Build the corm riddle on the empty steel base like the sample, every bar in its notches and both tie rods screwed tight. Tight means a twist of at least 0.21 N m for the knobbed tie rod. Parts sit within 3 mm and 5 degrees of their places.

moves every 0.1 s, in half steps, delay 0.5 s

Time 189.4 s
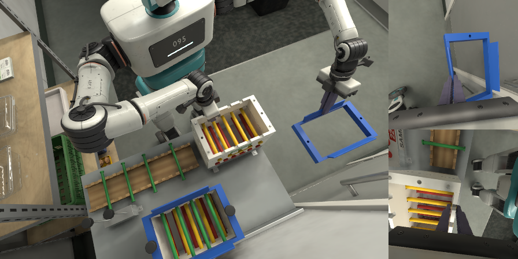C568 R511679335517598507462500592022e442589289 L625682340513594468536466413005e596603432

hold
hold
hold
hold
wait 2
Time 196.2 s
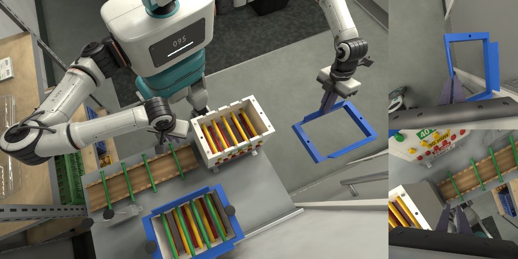C568 R474676309502600506401501516019e401602284 L625682340513594468536466413005e596603432

R487578481496468498500
R487572483496472498500
R491554488496480498500
R496532494498490500500
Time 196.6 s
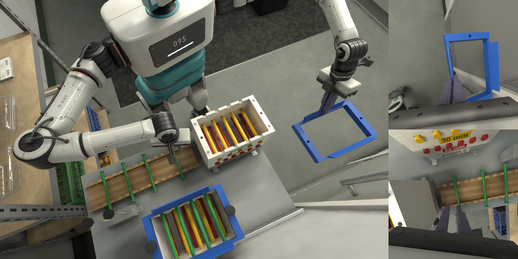C568 R474691303500600503401500488019e403608283 L625682340513594468536466413005e596603432

R498516498498494500500
R498508500
R500504500
hold
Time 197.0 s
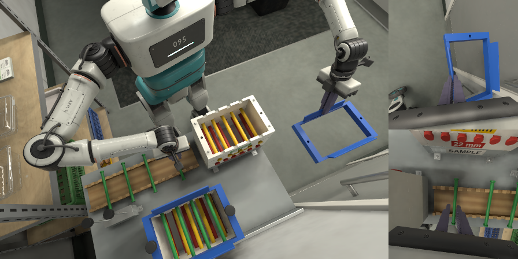C568 R471708299500600501406501466019e402615282 L625681340513594468536466413005e596603432

hold
hold
R498522500
R496542500
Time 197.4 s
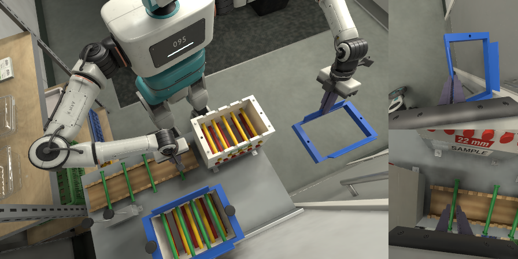C568 R471711299500600500408500462019e403616282 L625682340513594468536466413005e596603432

R496540500
R500526498
R500514500
hold
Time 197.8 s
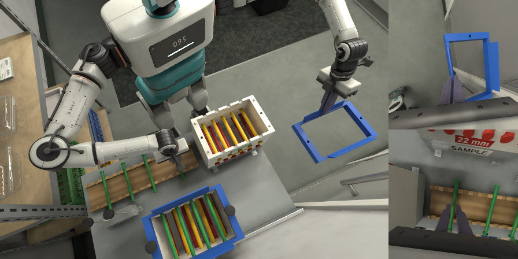C568 R471713298501600499407500462019e403617282 L625682340513594468536466413005e596603432

hold
R498498500502500500481
hold
R500500500
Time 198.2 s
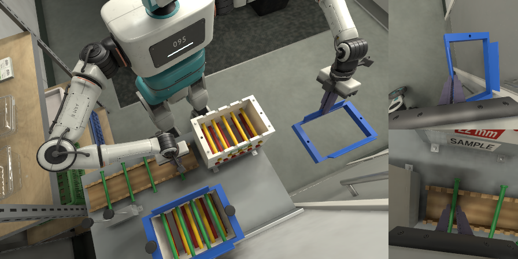C568 R471720298500600500407500462019e404621282 L625682340513594468536466413005e596603432

hold
hold
hold
hold
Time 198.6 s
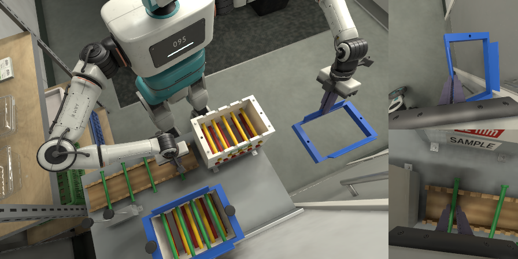C568 R470720298500600500407501462017e404621282 L625682340513594468536466413005e596603432

hold
R500464500e492478500
R500426498e486458503 Le500500504
R504406496
R506398496
R510396495502500502500
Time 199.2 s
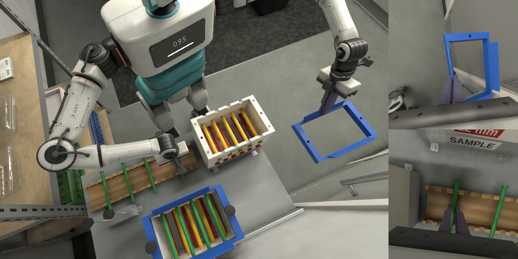C568 R471720299500600501407501462010e404621282 L625682340513594468536466413005e596603432

R516398499
R530402504502500502500e524454501
R547410512e544452498
R561416517502500502500e560456497
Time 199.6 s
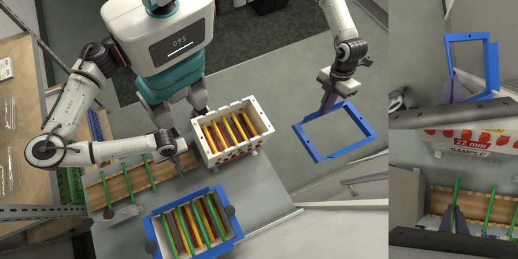C568 R471703298501600500407501462010e400611283 L625682340513594469536466413005e596603432

R569424520504500500500e570460500
R573430526504500500500e574462504
R576434528e579464508
R580444532502500500500e585468514
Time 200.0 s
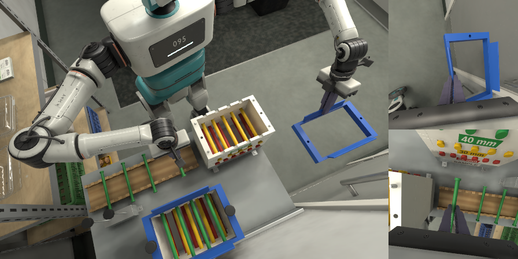C568 R476681298500600501407501462010e405601283 L625682340513594468536466413005e596603432

R586454537504500500500
R588466541
R591478545502500500500
R593492547
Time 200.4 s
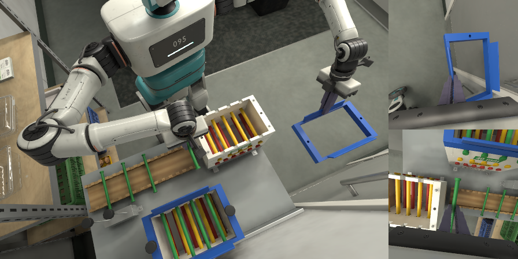C568 R492664303499600504407501462010e422592284 L625681340513594469536466413005e596603432

R593504549502500498500e592500539
R593514547502500498500e589506545
R591522545502500498500e589516549
R584528540e579524548
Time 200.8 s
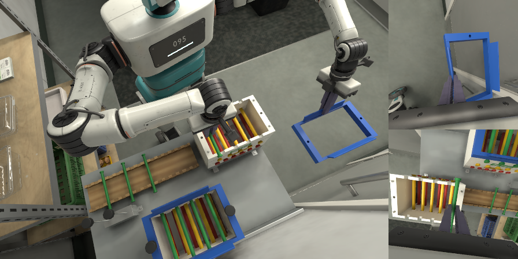C568 R511654312498600506407500462010e443588289 L625682340513594469536466413005e596603432

R574530532500500498500e567524547
R551528517
R526522505
R510514499
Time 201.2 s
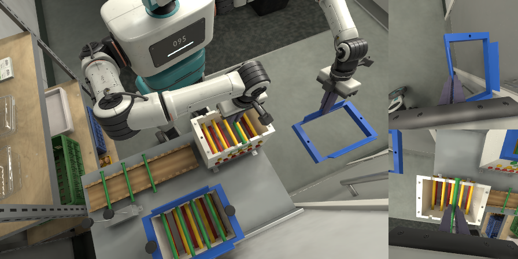C568 R532656323497600508407500462010e464590299 L625682340513594469536466413005e596603432

R502508498
hold
hold
hold
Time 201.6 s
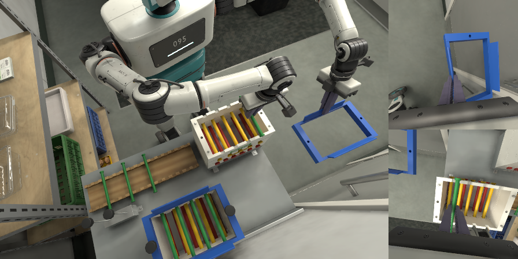C568 R546662329497600508408501462010e475595307 L625682340513594468536466413005e596603432

hold
hold
hold
R498502498
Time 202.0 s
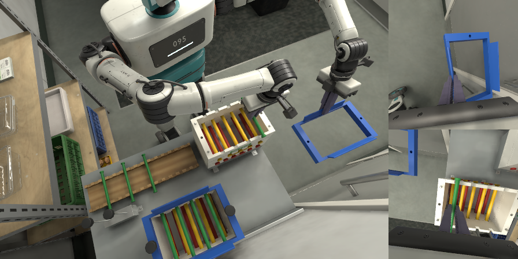C568 R547663329498600508408501462010e475595307 L625682340513594468536466413005e596603432

hold
R500500500502500500500
hold
R500502500
R500516498
R498530498
R498528502
R498516506498500500500
